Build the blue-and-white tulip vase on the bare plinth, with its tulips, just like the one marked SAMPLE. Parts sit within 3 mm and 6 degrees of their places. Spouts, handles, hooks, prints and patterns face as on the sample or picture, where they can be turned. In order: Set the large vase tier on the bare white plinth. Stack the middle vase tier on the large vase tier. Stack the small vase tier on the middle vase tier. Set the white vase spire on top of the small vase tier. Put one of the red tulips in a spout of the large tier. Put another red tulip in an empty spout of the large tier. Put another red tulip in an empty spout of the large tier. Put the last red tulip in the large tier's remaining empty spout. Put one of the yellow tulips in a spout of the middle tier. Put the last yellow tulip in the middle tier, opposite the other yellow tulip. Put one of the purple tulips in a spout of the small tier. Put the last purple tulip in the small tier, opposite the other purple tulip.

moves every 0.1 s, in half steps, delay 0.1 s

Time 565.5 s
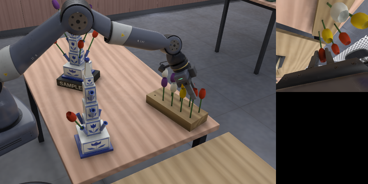C534 R562652470548586486528499596023e457572459

R439456496501504498500
R413466494501508496500
R400470495501510496500
R396474494500512497500
R395476491500514497500
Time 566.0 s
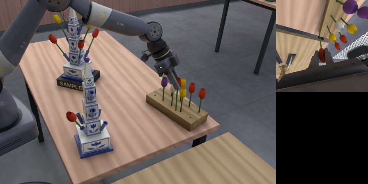C534 R542639469550585483534499594021e442554458

R394476493499516494500
R394474493500518493500
R394476493499520492500
R394476493498520489500
R396474494498522489500
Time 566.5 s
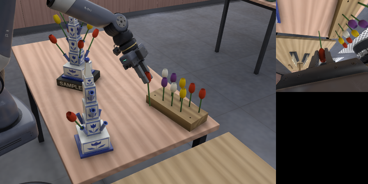C534 R516633467553581475547497588021e420539456

R394474493499524487500
R397474495498522486500
R396472497496522485500
R397470495496522485500
R397470495498520486500
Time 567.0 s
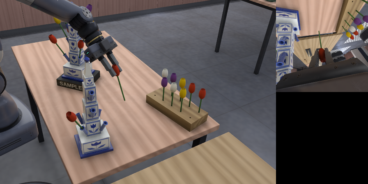C534 R485625465558572461564489576021e398531452

R396472494498518486500
R397474492497516488500
R398480488497514488500
R398488478495512489500
R403502467497512490500
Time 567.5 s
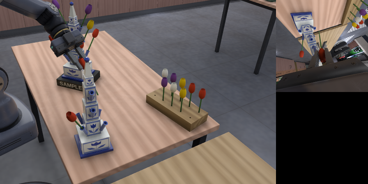C534 R456619463561562451573481566021e381529442

R411518456497510493500
R431530455498508496500
R459538461498506496500
R484536474
R501528488500502500500
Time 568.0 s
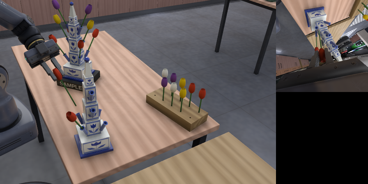C534 R439624453562557446575477562021e377529433

R505518496
R504508498
R501502498
hold
hold
hold
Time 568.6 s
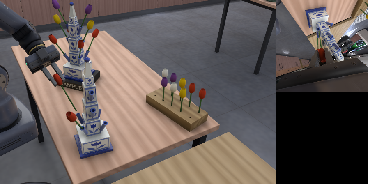C534 R439629451561557445576477561021e379529437

R503500500
R504502501
hold
hold
hold
R504502498500500503500
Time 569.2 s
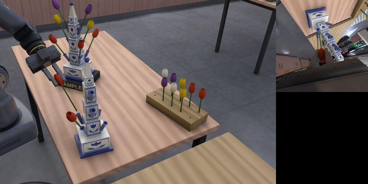C534 R439629451561557445576477561021e379529438

R507506497501500506500
R508512496
R509516494500502503500
R512520494
R512524494
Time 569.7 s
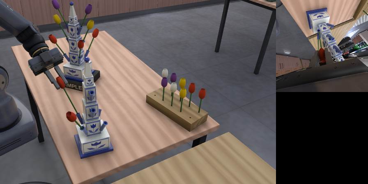C534 R441631451559559445577479561021e380529440

R512530494
R515530493
R512524494
R508518496
hold
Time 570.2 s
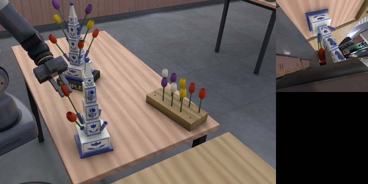C534 R444639449559559445577479561021e387529449

R501502498
R501500498
hold
R501500498500500500516
hold
hold
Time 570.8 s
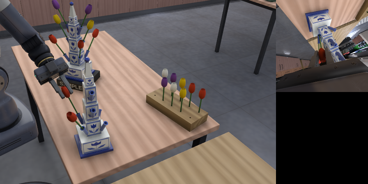C534 R445640449559559445577479561027e388529451

R500500500
R498498503
R488484513
R476470527
R470460538502498501500
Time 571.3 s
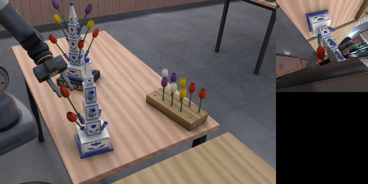C534 R443637451559559445577479561037e387529450

R479456549500496503504
R518460557499496504500
R557468561500494507500
R582478557500492510500
R591486551500490510500
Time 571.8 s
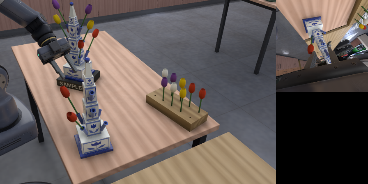C534 R447627466559562448575483564041e384529446

R599492547500488510500
R601496541500486510500
R603502532501484513500
R605508526501482513500
R605514522502480514500
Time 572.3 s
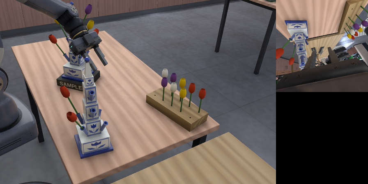C534 R471626476557568454570491571041e395531456

R606518520501478516500
R606522517501478516500
R606522514504478515500
R606522514505478514500
R606522514503476512500
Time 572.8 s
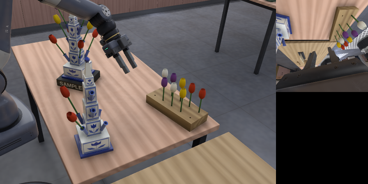C534 R503632482553578467554499584041e412537463

R603522515503478510500
R604522516504480508500
R603522518504482508500
R604522516504484508500
R603522515504486505500
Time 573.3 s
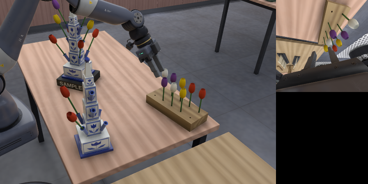C534 R531638487549585479537502593041e433549467

R601524514502488504500
R589522513503492502500
R575522509502494501500
R551518505502494501500
R530514502
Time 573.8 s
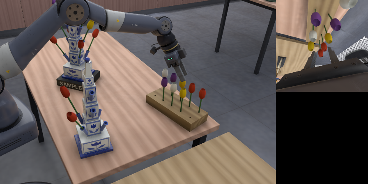C534 R556644491547587485529501596041e451569469

R514508501
hold
hold
R498498499
hold
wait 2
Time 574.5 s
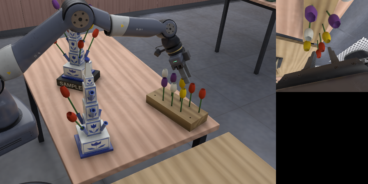C534 R559646492547587486528501596041e455574470

hold
R497496498
hold
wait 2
R506518495500500497500
R514538491501500496500
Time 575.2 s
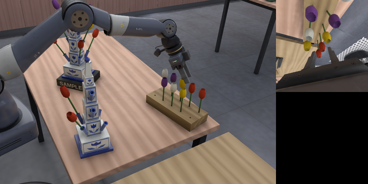C534 R559646491547587486528500596041e455574470

R521546491
R524544490501500498489
R519536494
R511522495
R505508496
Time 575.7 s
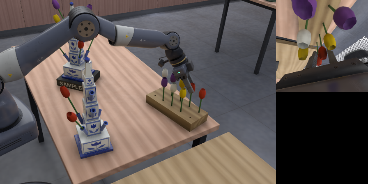C534 R564657489549586486528500596030e459582470

hold
hold
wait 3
R498498499500500500497
hold
R498500499500500500496
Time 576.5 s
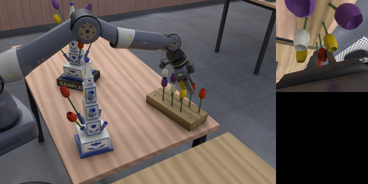C534 R565658489549586486528499596030e460584469

hold
R498498499500500500497
hold
R498486499
R498462499
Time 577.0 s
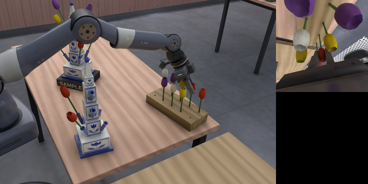C534 R565658489549586486528499596023e460584469

R497434500500498500497
R496412499500498503496
R492398497502498504500
R488394496503496507500
R476396492504492508500
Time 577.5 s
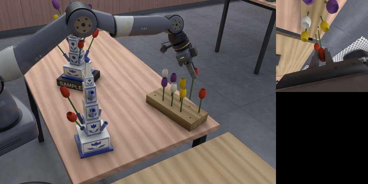C534 R564637489547587488526499596020e458578468

R462404485505492511500
R443418474506492512500
R424440462508490513500
R414458448508488516500
R414474438510486517500
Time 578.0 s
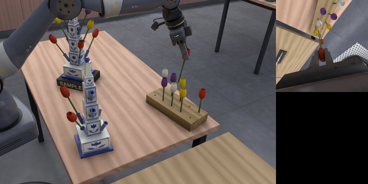C534 R549615482538592497518496598020e448561461

R417490430510486517500
R419500427510486517500
R423510425510486517500
R424516423509486514500
R424518423511486513500
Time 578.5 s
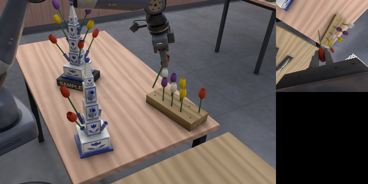C534 R528615463523597511505488599020e433545448

R424520423509488511500
R426524422507490510500
R426526425506490509500
R429526427504492508500
R430530430503494507500
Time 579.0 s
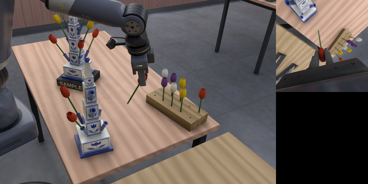C534 R507621442513597521496480598020e421538438

R436530439502496504500
R450528457502496504500
R466524475
R481522492
R490514500500500500500
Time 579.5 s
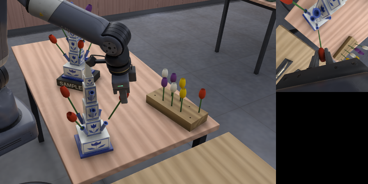C534 R495628430509597523493477597020e415536434

R494508501
hold
hold
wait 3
R502500501
hold
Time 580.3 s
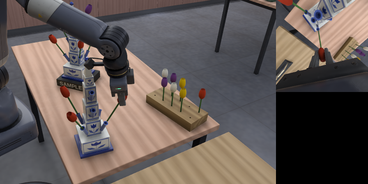C534 R493631430509597523493477597020e415536433

hold
R499500502
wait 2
R494506501499500502500
R490514503
R488520503
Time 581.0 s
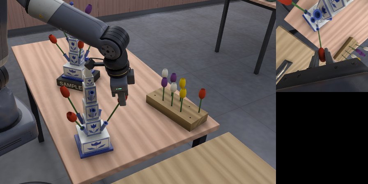C534 R493631431509597523493477597020e415536434

R488522503
R486528505
R485532507
R485528507
R489518505
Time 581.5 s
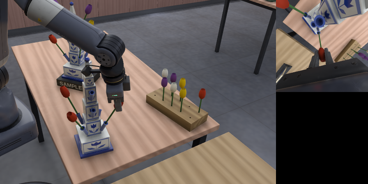C534 R490639432508597523493478597020e416536434

hold
R497502500
hold
hold
R500498500500500500517
hold
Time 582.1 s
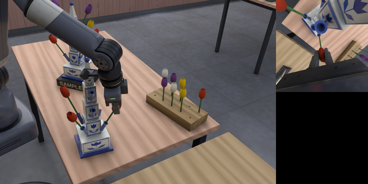C534 R488641433508597523493478597020e416536434

hold
hold
R498496499
R496476495
R497454490
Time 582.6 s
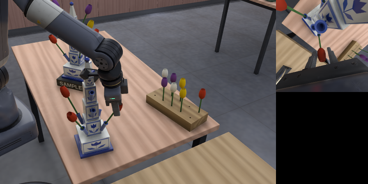C534 R488641432508597523493478597037e416536434

R503434490498500499500
R515430496497500498504
R545442520496500495500
R573460543497502493500
R589478554496504492500
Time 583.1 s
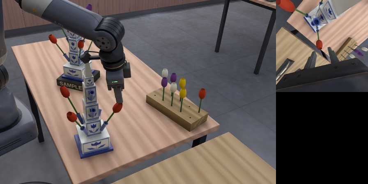C534 R493625432510597521493480598041e411534435

R591490558495504489500
R590504563493504485500
R589514561492504484500
R586524562491506481500
R583532560492506480500
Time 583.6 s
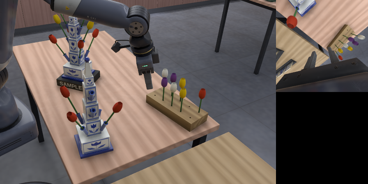C534 R517624448521597514495486599041e425540441

R584536558492506480500
R585538556491506481500
R587536557491504481500
R587534557491504481500
R585534556494504484500
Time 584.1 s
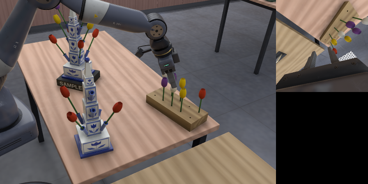C534 R541633465537593505499495600041e441551450

R585536554497504488500
R574534544497502490500
R560530536497502490500
R544524522
R528518513
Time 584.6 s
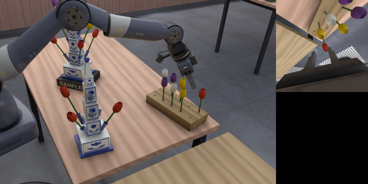C534 R563643478547588499502500600041e455570459

R514510505500500497500
hold
R498500499
hold
hold
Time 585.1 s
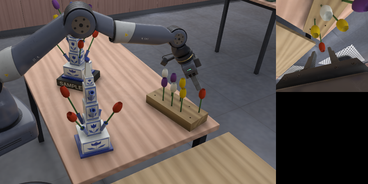C534 R567646480549587499502500600041e458575461

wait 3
R497496498
R495496496
hold
R498498499
hold
R500500500
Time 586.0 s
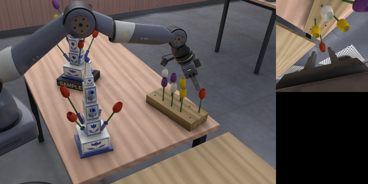C534 R567646480549587499502500600041e458575460

R508516499
R518536498501500498500
R524546500
R524546500500500500489
R520536500
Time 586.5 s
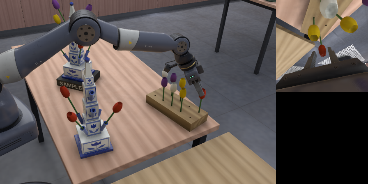C534 R571654480549587499502500600040e462582461

R513522499
R504508498501500498500
R498502499
R498498499
hold
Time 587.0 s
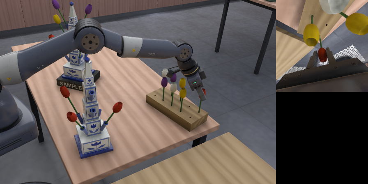C534 R574658480549587499502499600030e465589461

hold
R497498500500500500497
R497498500500500500496
hold
R498498499500500500497
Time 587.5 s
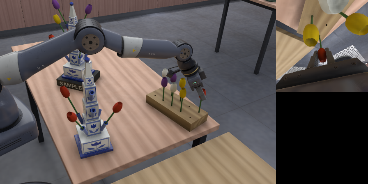C534 R574659480549587499502499600026e465589461

hold
hold
R498494499500500500497
R498474499
R498450499
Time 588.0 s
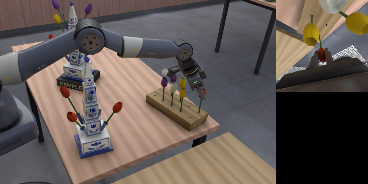C534 R574658480549587499502500600022e465589461

R492432497
R483426493497500500497
R460428481494500501496
R432436471493502503500
R413444467489504505500
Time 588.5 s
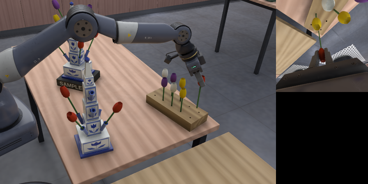C534 R568640477548587497502502600019e460578460

R407452468486504505500
R403456474485504507500
R396458480483504507500
R395466491483506507500
R394470503480506508500
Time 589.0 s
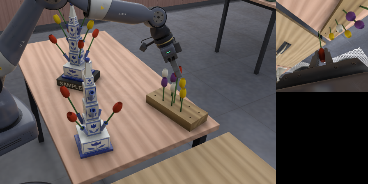C534 R544629470544588485505514599019e440552457

R394476510479506509500
R393484512480506508500
R391492511483506507500
R388494508483506507500
R391498501485504507500
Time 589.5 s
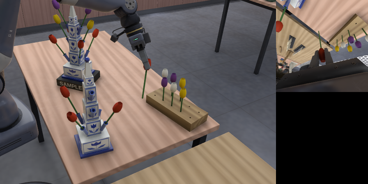C534 R512623472537586465509534594019e422540460

R390504495488504506500
R394510490490504503500
R401514488493502503500
R422518486495502504500
R446520486
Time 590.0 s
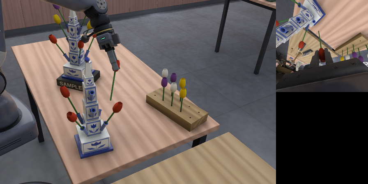C534 R484625470534583456511543590019e405533457

R471522489
R487518491499500502500
R497512493
R500506497
hold
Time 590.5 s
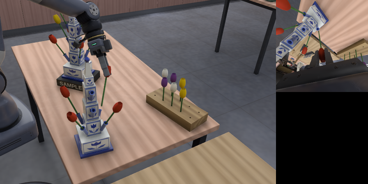C534 R479630468533583455510544589019e402532456

hold
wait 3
R503500500
hold
R501500498
hold
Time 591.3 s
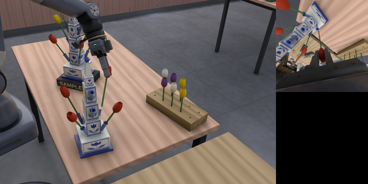C534 R479630468533583455510544589019e403533456

hold
R498502496500502503496
R496504492499504504509
R495510489500502503500
R495514489500500503500
R495520489500500503509
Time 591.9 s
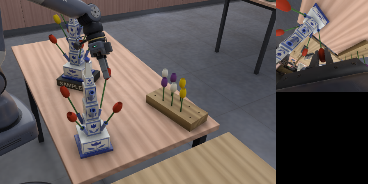C534 R478631466530584454511545589019e404533456

R494524488500500500509
R493528485500500500509
R493528485500500500509
R497524488
R496516492500500500509
